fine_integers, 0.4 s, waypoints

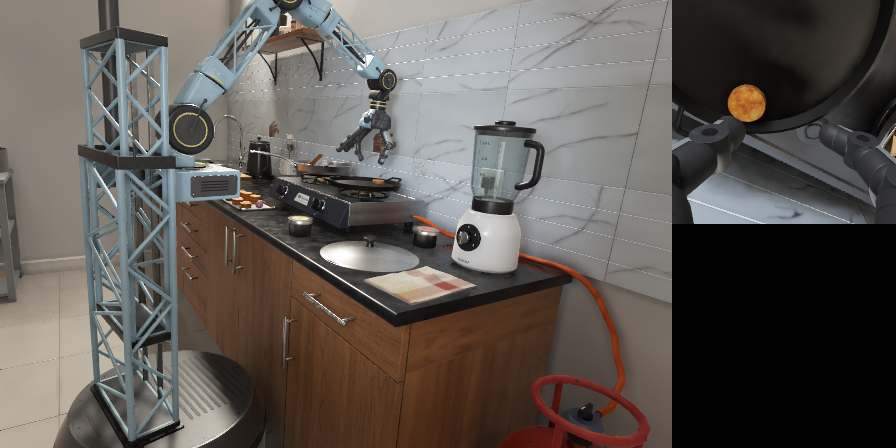R 745 -102 1054, -2 6 -100, -29 95 6, 60, tips 0 -44 176, 30 124 158, 0 39 178, -30 124 158. Base. Camera -464 -1168 1157, 68 69 -23, 72 -69 7
74523,-10160,105426,4614,-30959,-946,6015,0,-4410,17612,3034,12408,15758,0,3935,17791,-3034,12408,15758,0,0,0

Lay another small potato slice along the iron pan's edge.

67763,3137,109996,1280,-31302,-826,5881,0,-4142,17623,3034,12466,15692,0,3982,17849,-3034,12466,15691,0,0,-1
